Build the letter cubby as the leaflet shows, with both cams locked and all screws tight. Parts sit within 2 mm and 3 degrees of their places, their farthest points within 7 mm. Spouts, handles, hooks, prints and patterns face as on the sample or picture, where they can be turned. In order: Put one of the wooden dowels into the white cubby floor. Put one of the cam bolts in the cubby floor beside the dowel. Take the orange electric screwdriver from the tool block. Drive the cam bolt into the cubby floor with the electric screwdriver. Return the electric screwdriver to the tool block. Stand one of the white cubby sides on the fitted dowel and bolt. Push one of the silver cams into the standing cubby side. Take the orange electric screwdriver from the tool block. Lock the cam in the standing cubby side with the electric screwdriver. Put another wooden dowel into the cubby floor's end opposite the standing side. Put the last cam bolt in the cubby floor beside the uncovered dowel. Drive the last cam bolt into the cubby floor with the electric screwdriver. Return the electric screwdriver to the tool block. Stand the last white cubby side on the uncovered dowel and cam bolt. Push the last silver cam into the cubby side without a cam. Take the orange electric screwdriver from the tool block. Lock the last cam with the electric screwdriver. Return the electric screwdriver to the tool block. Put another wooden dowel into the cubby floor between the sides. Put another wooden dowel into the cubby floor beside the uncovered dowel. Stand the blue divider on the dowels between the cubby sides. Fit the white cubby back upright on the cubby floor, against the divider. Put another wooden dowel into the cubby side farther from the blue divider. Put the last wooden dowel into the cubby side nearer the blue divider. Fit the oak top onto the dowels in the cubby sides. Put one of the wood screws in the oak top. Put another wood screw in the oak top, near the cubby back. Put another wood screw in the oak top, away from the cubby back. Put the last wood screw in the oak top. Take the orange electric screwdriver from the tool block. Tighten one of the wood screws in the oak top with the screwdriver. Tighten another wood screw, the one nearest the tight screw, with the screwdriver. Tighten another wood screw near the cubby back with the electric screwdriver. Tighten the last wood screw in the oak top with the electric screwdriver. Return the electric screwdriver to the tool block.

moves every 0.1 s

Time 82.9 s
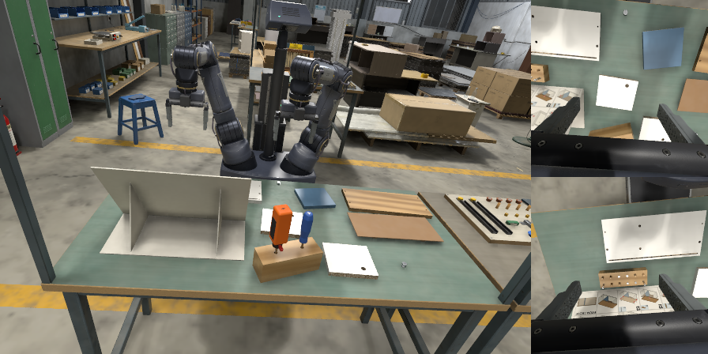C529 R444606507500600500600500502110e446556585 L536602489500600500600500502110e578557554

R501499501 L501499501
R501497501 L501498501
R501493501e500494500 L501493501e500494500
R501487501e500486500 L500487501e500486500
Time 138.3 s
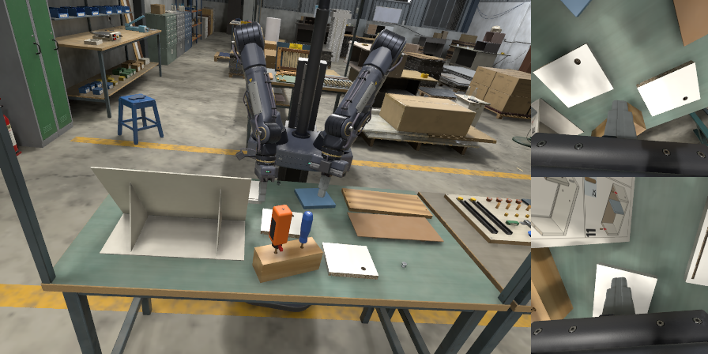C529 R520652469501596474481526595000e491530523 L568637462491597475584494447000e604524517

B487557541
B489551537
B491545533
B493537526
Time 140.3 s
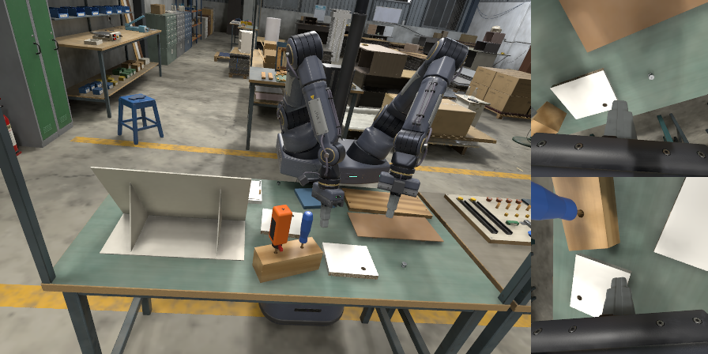C529 R564652441505597474468526591000e533530491 L612637440495597475591494458000e645524501

hold
hold
R495509501 L498510501
R491517501500501500500 L497523500
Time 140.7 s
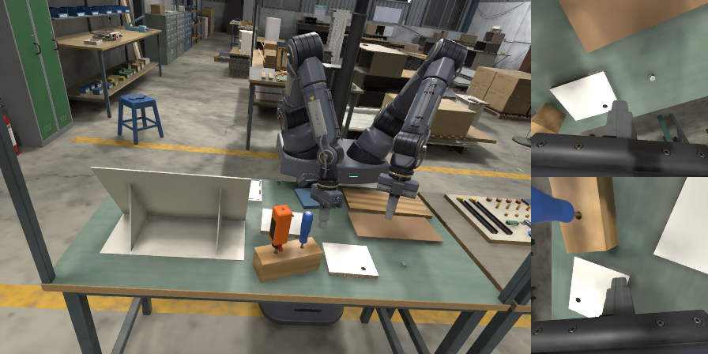C529 R562656441505597474469526591000e534532489 L612642440495597475591494458000e643526498

R493514502 L496533499500501500500
L496537500
L496533501499501500500
L496525501
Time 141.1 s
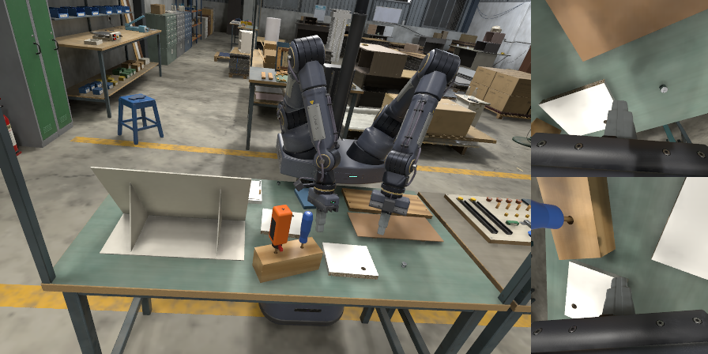C529 R561657441505597474469526591000e535533488 L610656440495596474590494457000e635533491

L498512501
L500503501
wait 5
L501500501
hold
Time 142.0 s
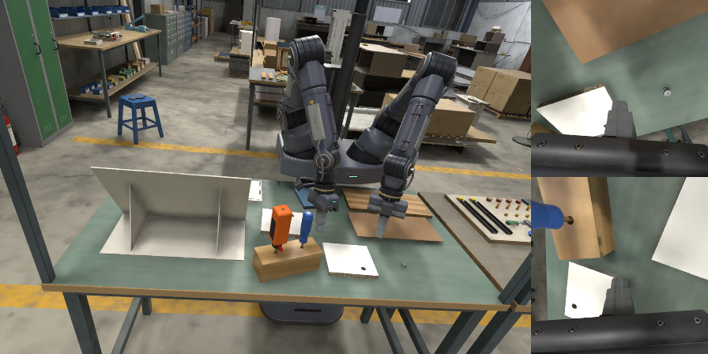C529 R561657441505597474469526591000e535533488 L610657440494596474590494457000e635534490

hold
hold
R501511501 L499511502
R501522501 L498522503
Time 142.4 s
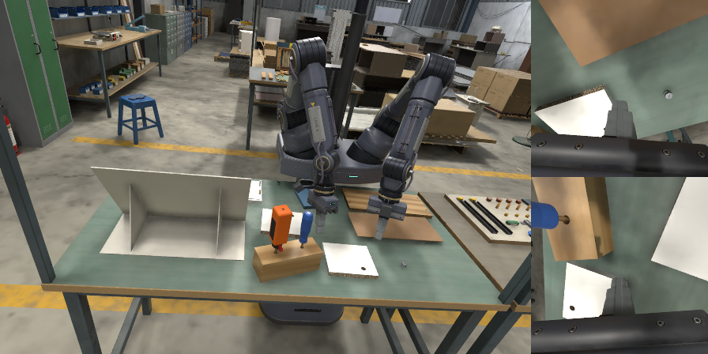C529 R561661441504597474469526592000e536533487 L610661440495596474590494457000e634535489

R502527501 L497527503
R502525501499500500500 L498524502500499500500
R502521501 L499521502
R502516501 L499517501
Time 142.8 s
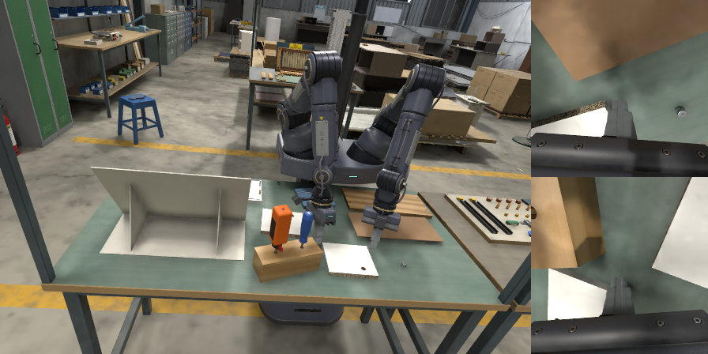C529 R562671441504596474469526591000e547540481 L609671440495597474590494458000e626542484

R503509501 L496510502
R505503501 L494503502
R506500501 L494499501
R506500501 L495498501
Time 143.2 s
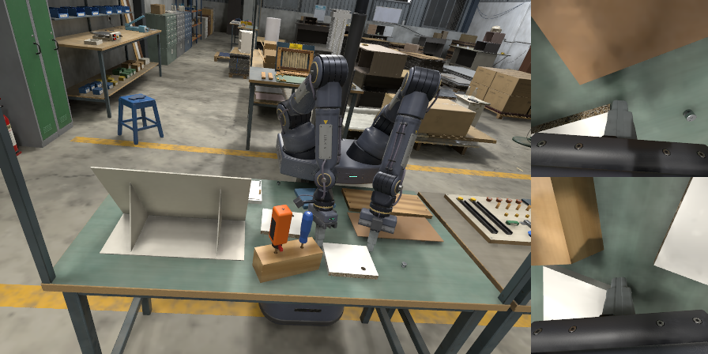C529 R564673441504596474469526591000e552542480 L607673441495597474591493458000e623544483

R505499501 L495499501
R506499501
L494499500
hold
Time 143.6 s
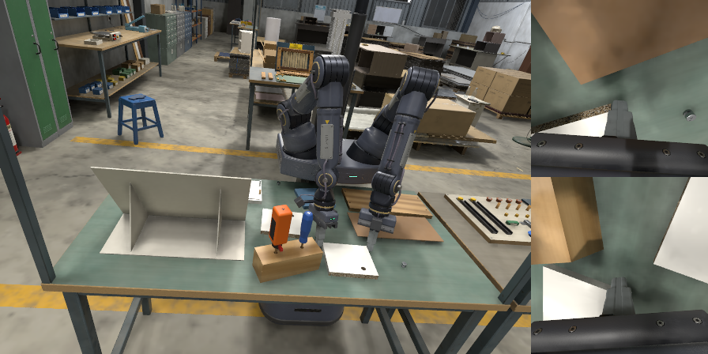C529 R564673441503596474469526592000e553542481 L607673441496597474591493459000e622544484

R506500500
hold
R506499500 L495499501500501502500
R506497500 L495496501
R506493501 L495493501
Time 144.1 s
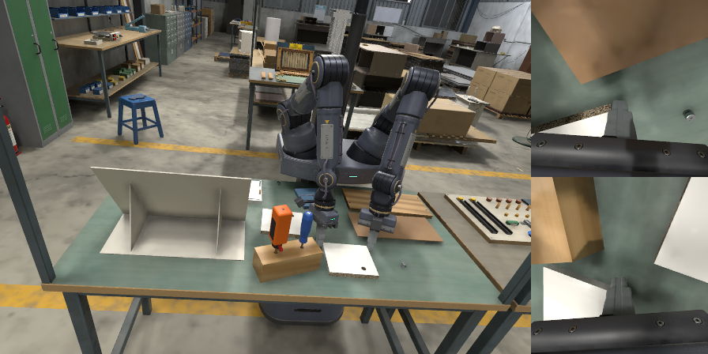C529 R564672441503596474469526592000e552542481 L607672441496597475591493459000e623544484

R506488504 L494488503
R506485506 L494484506
R507483509 L495482510
R507481513 L495481513
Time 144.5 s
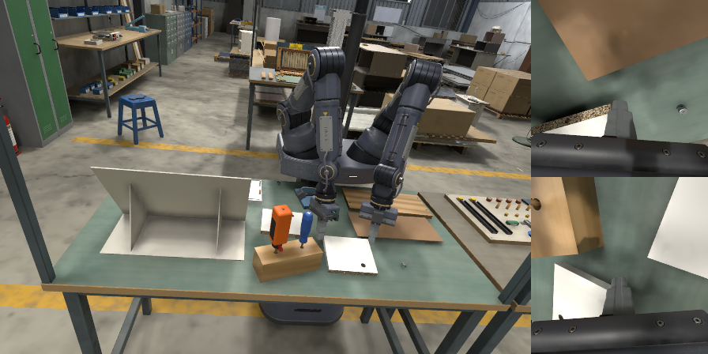C529 R564666444503597474469526592000e550537484 L607666444496597475591493459000e625539487

R507481516 L495480516
R507481518 L494480517
R507481518 L494481518
R507481517 L495482517
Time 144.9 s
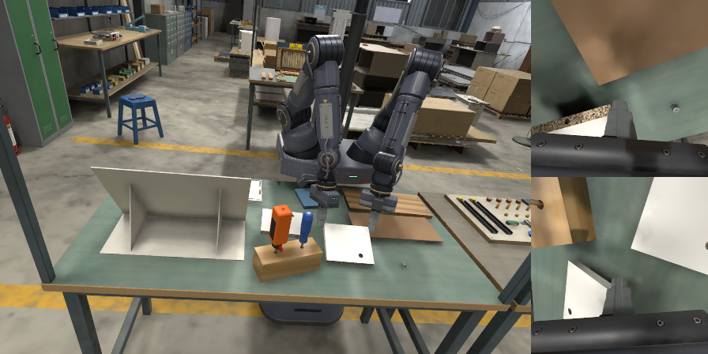C529 R564659451503596474470526592000e549530491 L607659451496597475591493459000e625532494

R507482516 L495482516
R507483513500498498500 L495482514500501502500
R506484508503498498500 L495483509503501501500
R505484502505499498500 L494484502505501501500
